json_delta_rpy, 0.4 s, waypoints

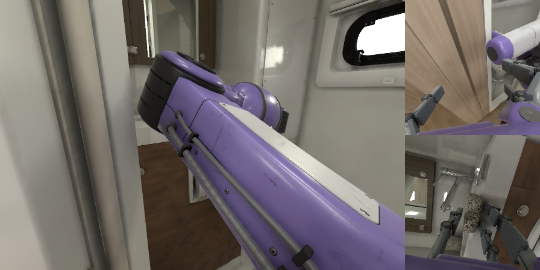R 824 -457 16, 100 -3 -9, -9 2 -100, 49. L 306 226 132, 55 -70 -45, -78 -62 0, 128. Camera 259 -45 128, 84 -47 -26, -48 -88 0

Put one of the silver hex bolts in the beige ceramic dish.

{"right": {"position": {"x": -32.5, "y": -16.3, "z": 1.5}, "rotation": {"roll": -1.0, "pitch": 1.2, "yaw": 3.3}, "grip": 0.53}, "left": {"position": {"x": 0.1, "y": -0.2, "z": 0.0}}}
